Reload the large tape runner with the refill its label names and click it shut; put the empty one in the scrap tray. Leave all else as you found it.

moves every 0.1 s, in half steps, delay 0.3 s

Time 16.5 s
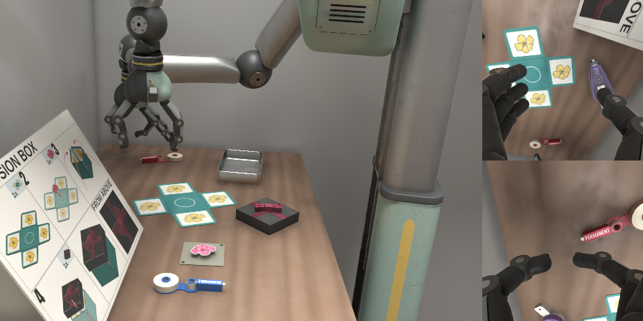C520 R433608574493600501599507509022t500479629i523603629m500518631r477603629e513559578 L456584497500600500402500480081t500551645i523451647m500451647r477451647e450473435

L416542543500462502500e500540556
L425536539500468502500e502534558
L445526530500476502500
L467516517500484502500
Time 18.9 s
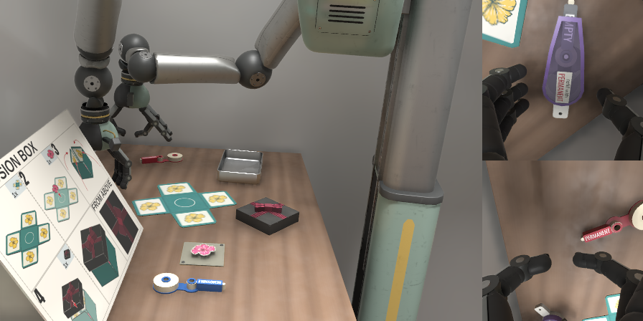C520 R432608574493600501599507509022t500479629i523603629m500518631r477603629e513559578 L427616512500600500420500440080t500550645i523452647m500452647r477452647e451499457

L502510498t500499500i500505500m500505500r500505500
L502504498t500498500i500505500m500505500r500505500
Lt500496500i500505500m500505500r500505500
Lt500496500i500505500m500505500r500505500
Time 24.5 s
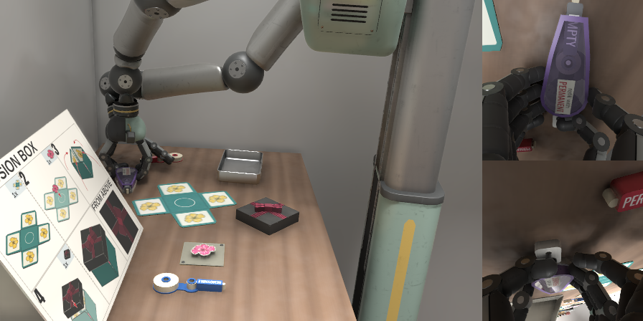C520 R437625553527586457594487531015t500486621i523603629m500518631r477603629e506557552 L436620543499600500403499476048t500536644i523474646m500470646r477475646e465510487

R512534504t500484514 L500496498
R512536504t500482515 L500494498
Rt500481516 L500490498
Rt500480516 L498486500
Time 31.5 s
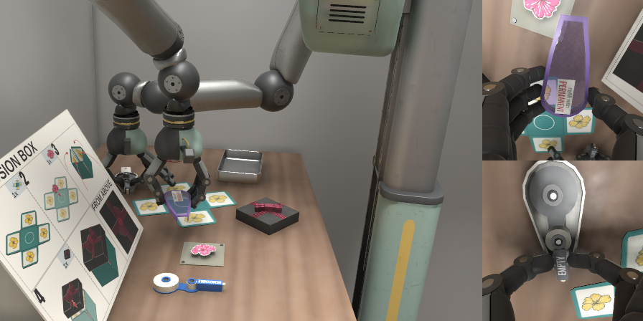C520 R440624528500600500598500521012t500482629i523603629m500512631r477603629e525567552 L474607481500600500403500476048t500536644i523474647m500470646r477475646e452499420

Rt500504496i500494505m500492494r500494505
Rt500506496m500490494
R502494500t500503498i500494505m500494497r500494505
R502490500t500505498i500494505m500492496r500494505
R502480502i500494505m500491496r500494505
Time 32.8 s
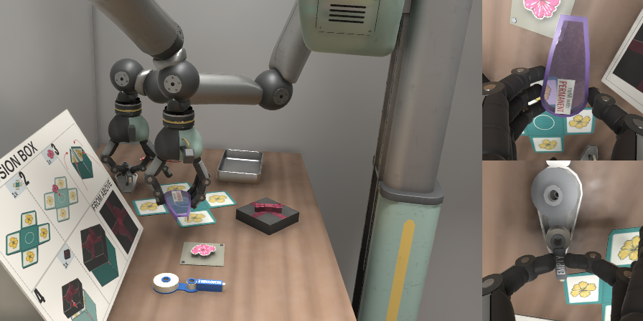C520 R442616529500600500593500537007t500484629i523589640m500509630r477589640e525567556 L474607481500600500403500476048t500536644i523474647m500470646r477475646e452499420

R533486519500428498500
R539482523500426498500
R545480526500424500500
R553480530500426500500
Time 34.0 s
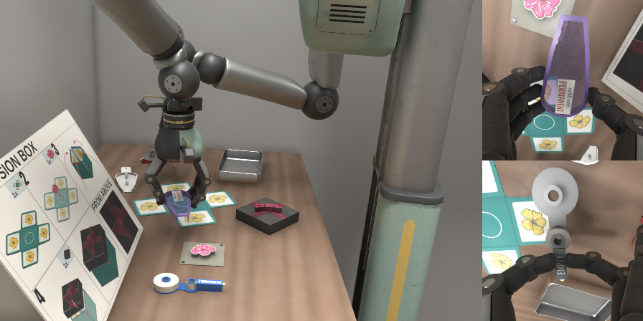C520 R470606547500600500457500590007t500484629i523587641m500509630r477587641e556573558 L474607481500600500403500476048t500536644i523474647m500470646r477475646e452499420

R594518556502426500500
R590520553502432498500
R578520545500442498500
R557516534500458500500 L500500500
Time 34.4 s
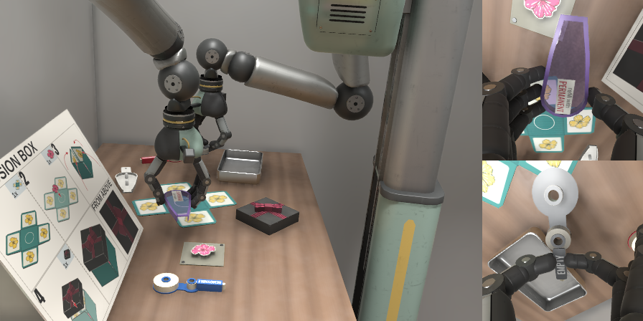C520 R488607558499600499416500554007t500484629i523587641m500509630r477587641e577570552 L474607481500600500403500476048t500536644i523474647m500470646r477475646e452499420

R537512523502474500500
R518506511502488500500
hold
L502498500
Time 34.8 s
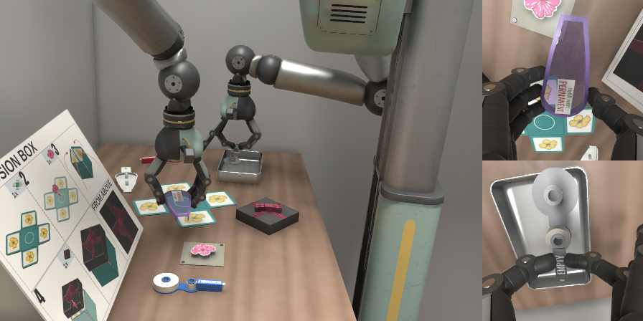C520 R505611568500600499401500514007t500484629i523587641m500509630r477587641e590564542 L474607481500600500403500476048t500536644i523474647m500470646r477475646e452499420

hold
hold
hold
R500498498
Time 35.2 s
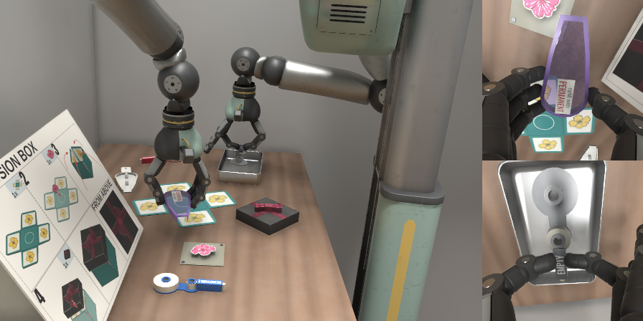C520 R507612570500600500400500509007t500484629i523587641m500509630r477587641e592563541 L474607481500600500403500476048t500536644i523474647m500470646r477475646e452499420

hold
hold
R502500500
hold
hold
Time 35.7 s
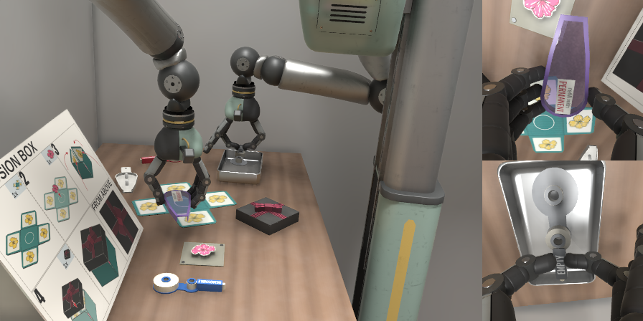C520 R507612570500600500400500509007t500484629i523587641m500509630r477587641e592563541 L474607481500600500403500476048t500536644i523474647m500470646r477475646e452499420

R504504504
R506510510t500507495m500490495
R507514514500502500500
R509518514
R507522514500502500500 Li500515495r500513497
R506524510500502500500
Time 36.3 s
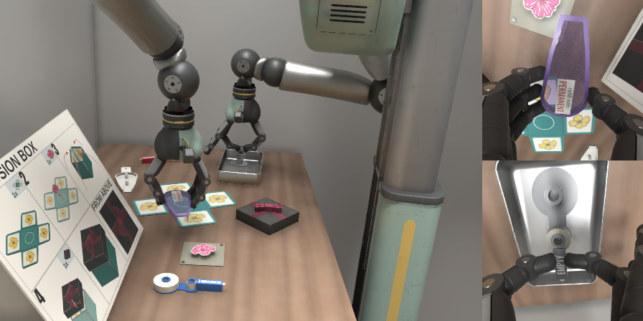C520 R507613571500600500400500509007t500484629i523587641m500509630r477587641e592563541 L474607481500600500403500476048t500536644i523474647m500470646r477475646e452499420

R504522506
R504520502
R502518502
R502514500
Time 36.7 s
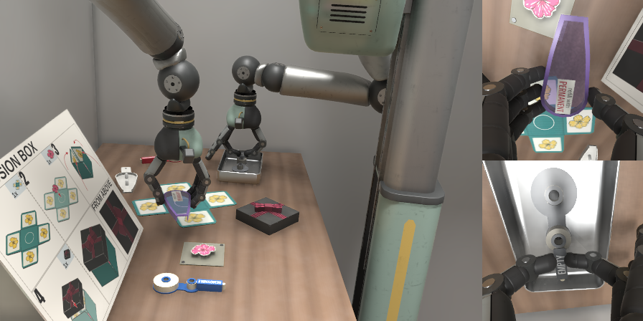C520 R508618573500600500401500510007t500485629i523587641m500509631r477587641e592562540 L474607481500600500403500476048t500536644i523474646m500470646r477475646e452499420

R500510500
R502506500
hold
R502500500
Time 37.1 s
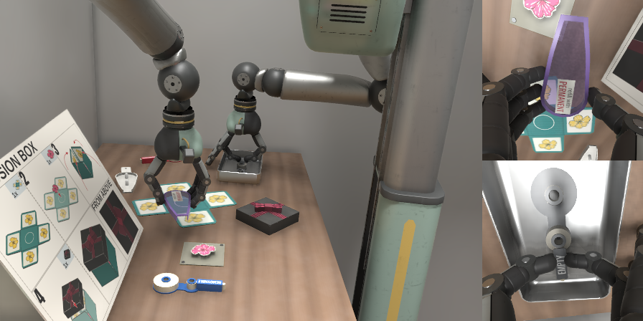C520 R509622574500600500401500511007t500485629i523587641m500509631r477587641e592562541 L474607481500600500403500476048t500536644i523474646m500470646r477475646e452499420

hold
hold
R502502500t500503498m500495497
Rt500500501m500499500
Rt500499500m500501500
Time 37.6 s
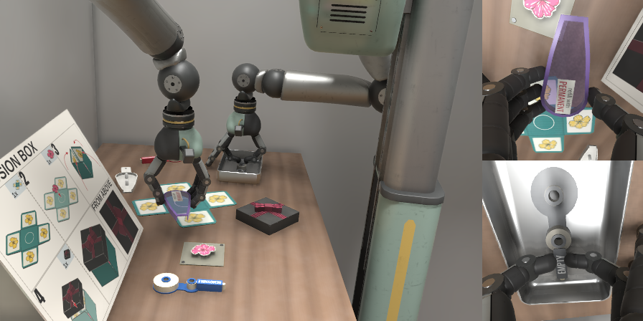C520 R509623574500600500401500511007t500485629i523587641m500509631r477587641e592562541 L474607481500600500403500476048t500536644i523474646m500470646r477475646e452499420

R502498500
R502494500t500498500m500502500
R502488500m500502500
R502480500t500495500i500508495m500507500r500508495
R500472500t500493500i500511492m500510500r500511492
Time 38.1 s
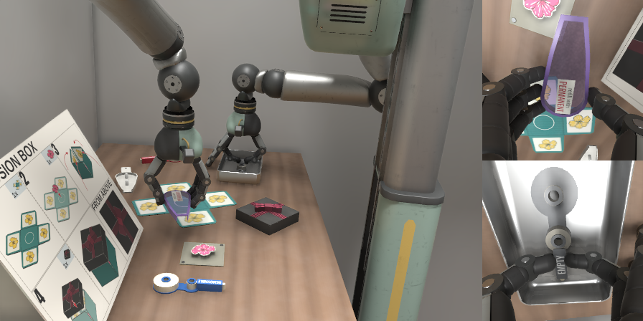C520 R509623574500600500401500511008t500484629i523587641m500510631r477587641e592562541 L474607481500600500403500476048t500536644i523474646m500470646r477475646e452499420

R490464498500506500500t500490501i500511492m500512500r500511492
R476460497500512500500t500491501i500508494m500510500r500508494
R452460494500524500500t500495501i500506495m500506500r500506495
R428462491500534500500t500499500i500504496r500504496
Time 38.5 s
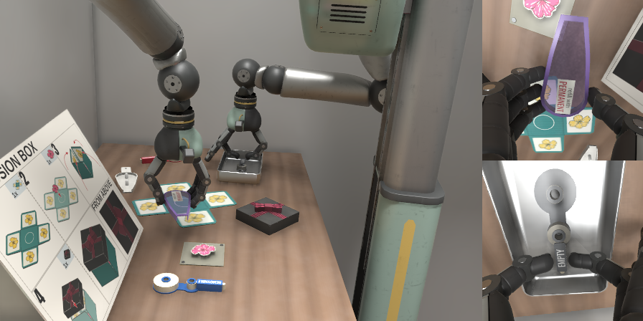C520 R508619574500600500401500511018t500480629i523592638m500515631r477592638e592562540 L474607481500600500403500476048t500536644i523474646m500470646r477475646e452499420

R408470490500544500500t500500499i500503497r500503497
R394476492500552500500i500503497r500503497
R388488500500554500500i500503498r500503498
R384500506500556502500
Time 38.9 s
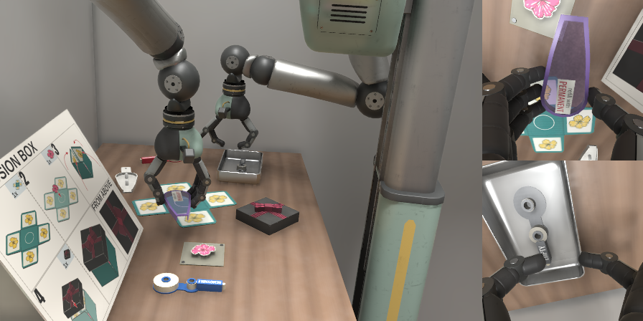C520 R498611572500600500404500527034t500473630i523600631m500525631r477600631e584567546 L474607481500600500403500476048t500536644i523474646m500470646r477475646e452499420

R390514514500554502500i500503497r500503497
R395524520500554502500
R403530524500550502500i500501499r500501499
R419532523500540502500
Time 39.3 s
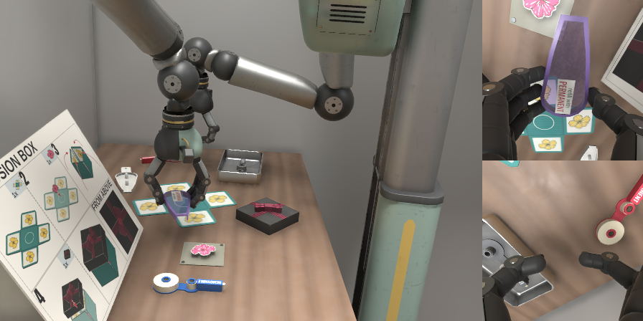C520 R474608571500600500422500563034t500473629i523601631m500525631r477601631e560573557 L474607481500600500403500476048t500536644i523474646m500470646r477475646e452499420

R441526518500530502500
R464516511500518502500
R486506505500508502500
hold
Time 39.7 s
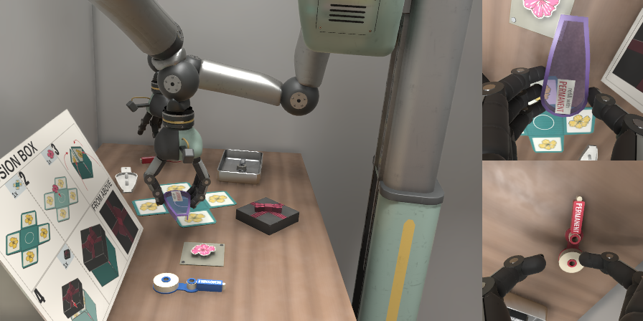C520 R453615576501600500449500586034t500473629i523603629m500525631r477603629e540571562 L474607481500600500403500476048t500536644i523474646m500470646r477475646e452499420

hold
hold
R504510502500502500500t500502500m500498499
R506520502t500505500m500495499
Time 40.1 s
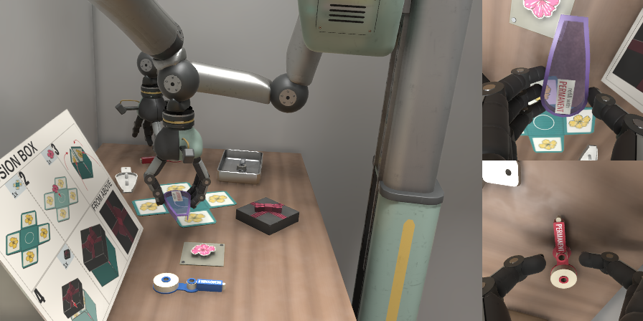C520 R447617577500600500457500590034t500473629i523603629m500525631r477603629e536570563 L474607481500600500403500476048t500536644i523474646m500470646r477475646e452499420

R508526502500502500500m500495500
R506528500t500504500m500495500
R504524500t500503500m500495500
R502516500m500495500
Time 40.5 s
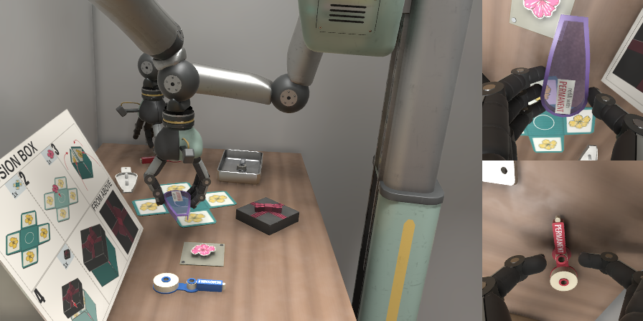C520 R448619578500600500458500591031t500474629i523603629m500523630r477603629e536571563 L474607481500600500403500476048t500536644i523474646m500470646r477475646e452499420

R502508500t500503500m500495500
Rt500503500m500495500
Rt500504500m500495500
Rt500504500m500495500
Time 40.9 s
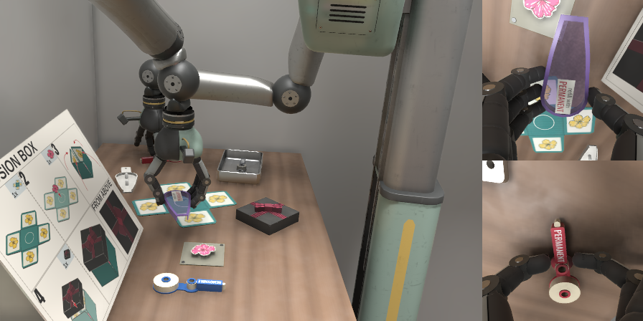C520 R448624578500600500459500591022t500478629i523603629m500518630r477603629e537571562 L474607481500600500403500476048t500536644i523474646m500470646r477475646e452499420

Rt500504500m500495500
Rt500504500m500495500
Rt500501499m500498499
Rt500503497i500496504m500495496r500496504
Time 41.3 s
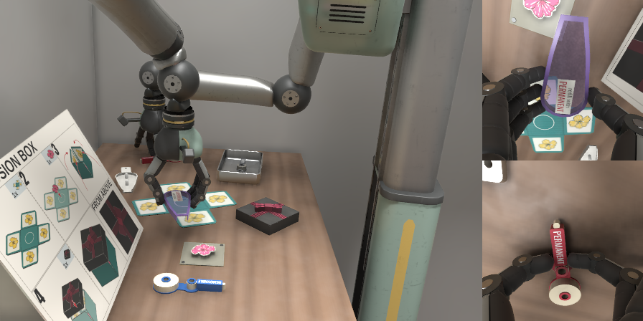C520 R449625578500600500459500591012t500482629i523603629m500512630r477603629e537571562 L474607481500600500403500476048t500536644i523474646m500470646r477475646e452499420

R502498500t500505496i500494505m500491494r500494505
R502492500i500494505m500491494r500494505
R502486500t500507497i500494505m500490495r500494505
R502476496500498500500i500494505r500494505
R502464490500494500500i500493505r500493505
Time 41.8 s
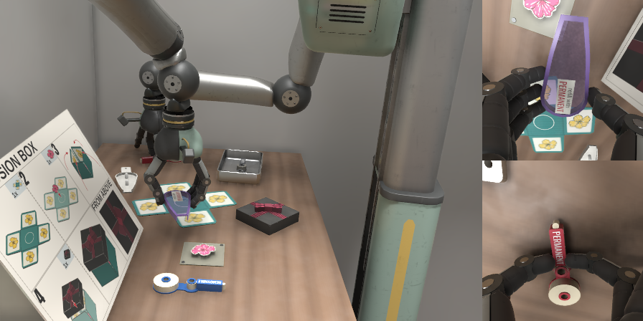C520 R449625578500600500459500591009t500483629i523601630m500510630r477601630e537571562 L474607481500600500403500476048t500536644i523474646m500470646r477475646e452499420

R499456474500480500500t500506497i500494504r500494504
R498454456500464500500
R495456432500446500500i500495503r500495503
R495464416500432500500
